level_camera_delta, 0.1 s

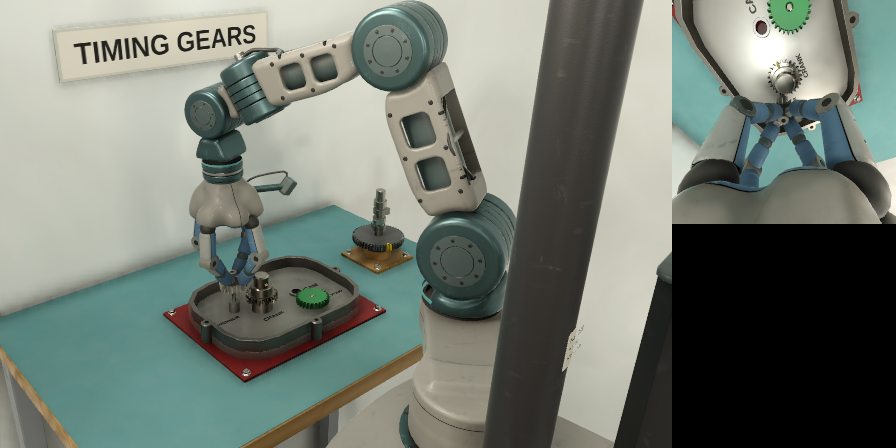R -150 524 936, 4 100 0, -49 2 -87, 10, tips 0 -16 156, 22 0 157, 0 13 156, -22 0 157. Base. Camera 616, 1 42 91, 100 -3 0

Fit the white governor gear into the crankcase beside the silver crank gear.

R501506500500500500490t500503499i487500494m500493496r513500494 B500500500
